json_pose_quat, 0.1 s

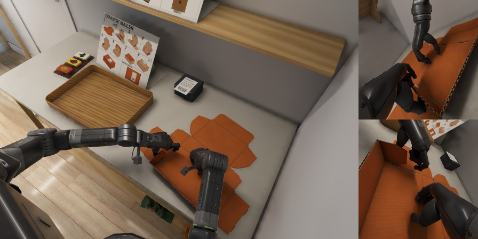R 553 -16 20, -3 -7 -100, 47 88 -7, 37, tips 15 21 124, 21 73 126, 4 73 125, -12 73 122, -28 75 109. L 513 114 36, 20 -14 -97, -81 54 -24, 30, tips 15 -15 108, 16 -77 107, 6 -44 75, -10 -40 66, -21 -39 60. Base. Camera 180 -251 894, 46 42 -78, 68 -73 1
{"right": {"position": [0.553, -0.016, 0.020], "rotation": [0.006, -0.243, -0.969, 0.036], "gripper": 0.037, "thumb": [0.015, 0.021, 0.124], "index": [0.021, 0.073, 0.126], "middle": [0.004, 0.073, 0.125], "ring": [-0.012, 0.073, 0.122], "little": [-0.028, 0.075, 0.109]}, "left": {"position": [0.513, 0.114, 0.036], "rotation": [0.055, -0.467, 0.876, -0.107], "gripper": 0.030, "thumb": [0.015, -0.015, 0.108], "index": [0.016, -0.077, 0.107], "middle": [0.006, -0.044, 0.075], "ring": [-0.010, -0.040, 0.066], "little": [-0.021, -0.039, 0.060]}, "base": [0.000, 0.000, 0.000]}

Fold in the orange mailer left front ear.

{"right": {"position": [0.546, -0.021, 0.000], "rotation": [0.015, -0.241, -0.969, 0.059], "gripper": 0.040, "index": [0.022, 0.078, 0.127], "middle": [0.003, 0.072, 0.126]}, "left": {"position": [0.506, 0.088, 0.040], "rotation": [0.028, -0.391, 0.913, -0.112], "gripper": 0.015, "thumb": [0.016, -0.027, 0.106], "index": [0.017, -0.066, 0.104], "middle": [0.006, -0.044, 0.072], "ring": [-0.010, -0.040, 0.063], "little": [-0.021, -0.039, 0.057]}}
